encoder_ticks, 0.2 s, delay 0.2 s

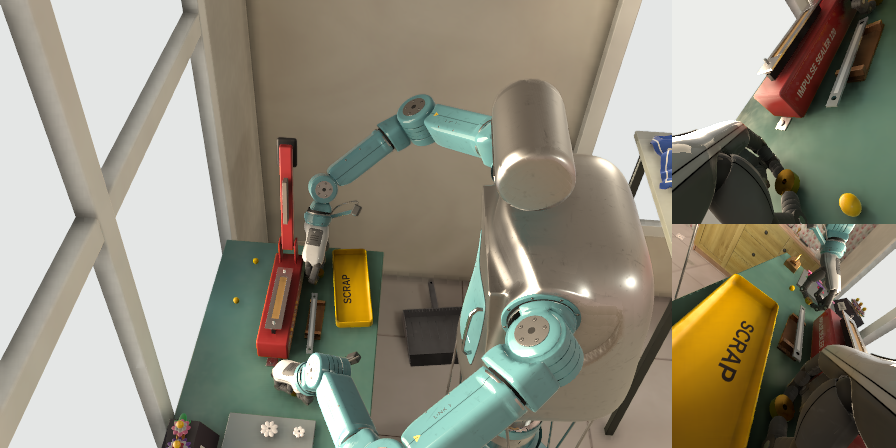R joints 72 50 -96 80 117 -43 -71, 478 -233 798, 0 0 -100, 17 99 0, 9, tips 17 30 106, 18 62 108, 6 45 63. L joints 64 38 -91 101 31 -48 52, 486 106 798, 0 0 -100, -87 50 0, 10, tips 18 -30 106, 18 -64 108, 6 -45 67. Torso joints 319. Base. Camera 309 914 2119, 8 -71 -70, -99 -11 0
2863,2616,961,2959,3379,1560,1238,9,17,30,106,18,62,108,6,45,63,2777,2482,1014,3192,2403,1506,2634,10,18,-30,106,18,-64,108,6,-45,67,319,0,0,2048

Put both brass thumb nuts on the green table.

2864,2616,960,2960,3378,1561,1240,10,17,28,107,18,64,108,6,44,63,2777,2482,1014,3192,2404,1506,2634,11,18,-29,106,18,-66,108,6,-44,66,319,0,0,2048
